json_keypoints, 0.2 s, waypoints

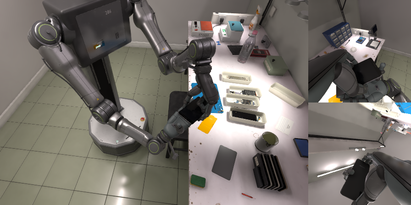R 748 -49 1091, 24 11 96, 6 99 -12, 114, tips 18 -30 137, 25 141 138, 5 142 138, -15 143 134, -33 135 113. L 746 -45 1095, -17 -37 -91, -99 6 15, 37, tips 19 -17 148, 18 -91 148, 8 -54 75, -12 -51 67, -26 -50 61. Camera 912 -456 1658, -44 47 -77, 74 67 -1
{"right": {"points": [719.1, -61.4, 975.3, 744.1, -115.2, 1099.4, 751.9, 17.8, 1082.8], "thumb": [17.7, -30.2, 136.6], "index": [24.8, 141.3, 137.6], "middle": [4.6, 141.7, 137.7], "ring": [-14.7, 142.7, 133.8], "little": [-32.9, 135.2, 113.5]}, "left": {"points": [766.0, -0.3, 1204.9, 717.6, -42.9, 1099.6, 774.3, -46.6, 1090.8], "thumb": [18.5, -17.0, 147.8], "index": [18.3, -90.6, 148.3], "middle": [7.6, -53.8, 74.9], "ring": [-12.0, -51.1, 67.1], "little": [-26.1, -50.0, 60.6]}}

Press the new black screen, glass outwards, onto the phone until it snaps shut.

{"right": {"points": [719.0, -61.5, 975.5, 744.0, -115.2, 1099.5, 751.8, 17.7, 1083.0], "thumb": [18.2, -30.5, 136.8], "index": [24.7, 141.3, 137.5], "middle": [4.6, 141.2, 138.5], "ring": [-14.6, 142.8, 133.7], "little": [-33.8, 138.2, 110.8]}, "left": {"points": [765.6, -5.4, 1207.6, 724.8, -42.8, 1098.9, 767.1, -45.6, 1092.5], "thumb": [20.0, -36.8, 144.9], "index": [20.0, -72.8, 145.8], "middle": [7.6, -53.8, 74.8], "ring": [-11.7, -51.1, 67.4], "little": [-25.7, -50.0, 60.5]}}
